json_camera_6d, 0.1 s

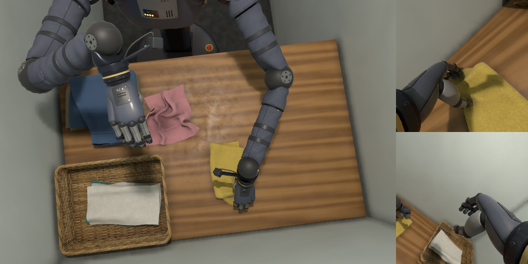R -128 -3 690, 14 56 82, 24 78 -57, 40, tips 15 19 124, 21 74 126, 4 74 126, -12 75 122, -27 76 109. L 153 235 1133, 0 7 100, 0 -100 7, 73, tips 15 -3 125, 21 -91 125, 4 -91 125, -13 -91 121, -28 -93 108. Base. Camera 1169, 0 -10 -100
{"right": {"position": [-0.128, -0.003, 0.690], "rotation": [0.961, -0.274, 0.028, 0.240, 0.783, -0.573], "gripper": 0.040, "thumb": [0.015, 0.019, 0.124], "index": [0.021, 0.074, 0.126], "middle": [0.004, 0.074, 0.126], "ring": [-0.012, 0.075, 0.122], "little": [-0.027, 0.076, 0.109]}, "left": {"position": [0.153, 0.235, 1.133], "rotation": [-1.000, 0.003, 0.002, -0.003, -0.997, 0.075], "gripper": 0.073, "thumb": [0.015, -0.003, 0.125], "index": [0.021, -0.091, 0.125], "middle": [0.004, -0.091, 0.125], "ring": [-0.013, -0.091, 0.121], "little": [-0.028, -0.093, 0.108]}, "base": [0.000, 0.000, 0.000]}

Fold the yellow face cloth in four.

{"right": {"position": [-0.127, -0.003, 0.690], "rotation": [0.961, -0.274, 0.028, 0.240, 0.784, -0.573], "gripper": 0.040, "thumb": [0.015, 0.019, 0.125], "index": [0.021, 0.074, 0.126], "middle": [0.004, 0.075, 0.126], "ring": [-0.012, 0.075, 0.122], "little": [-0.027, 0.076, 0.109]}, "left": {"position": [0.154, 0.232, 1.137], "rotation": [-1.000, 0.004, 0.001, -0.004, -0.997, 0.074], "gripper": 0.083, "thumb": [0.017, 0.004, 0.124], "index": [0.021, -0.094, 0.125], "middle": [0.004, -0.096, 0.125], "ring": [-0.012, -0.094, 0.121], "little": [-0.027, -0.096, 0.107]}, "base": [0.000, 0.000, 0.000]}
